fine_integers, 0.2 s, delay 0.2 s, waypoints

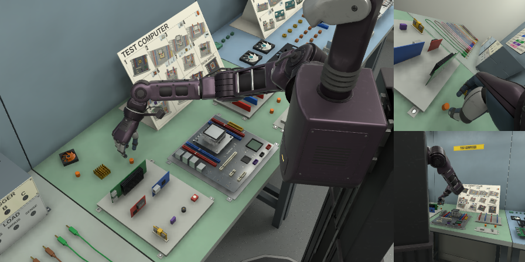R 555 -203 47, -1 0 -100, 51 86 0, 15, tips 12 20 104, 13 59 106, 5 37 63, -8 34 56, -18 33 50. Base. Camera 248 641 1043, 8 -69 -72, -99 -11 0
55493,-20284,4713,-8272,-30192,16,1531,1241,1980,10424,1264,5885,10560,516,3655,6278,-811,3399,5589,-1782,3259,5033,0,0,0

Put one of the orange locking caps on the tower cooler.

55540,-20346,4034,-8570,-30216,-4,1608,1215,1920,10432,1239,5939,10564,468,3649,6243,-797,3405,5561,-1806,3263,4993,-49,31,-2
